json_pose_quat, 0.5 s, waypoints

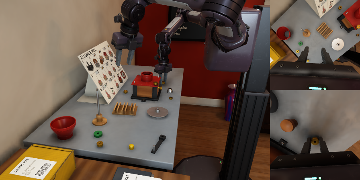R 358 -234 21, 0 0 -100, -72 -69 0, 25. L 478 294 303, 24 -19 -95, -73 -68 -5, 40. Base. Camera 252 1127 553, 19 -90 -40, -98 -21 -1
{"right": {"position": [0.358, -0.234, 0.021], "rotation": [0.002, 0.920, -0.392, -0.002], "gripper": 0.025}, "left": {"position": [0.478, 0.294, 0.303], "rotation": [0.040, 0.904, -0.399, 0.151], "gripper": 0.040}, "base": [0.000, 0.000, 0.000]}

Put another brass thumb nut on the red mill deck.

{"right": {"position": [0.365, -0.192, 0.110], "rotation": [-0.003, 0.994, -0.114, -0.002], "gripper": 0.000}, "left": {"position": [0.478, 0.295, 0.303]}}
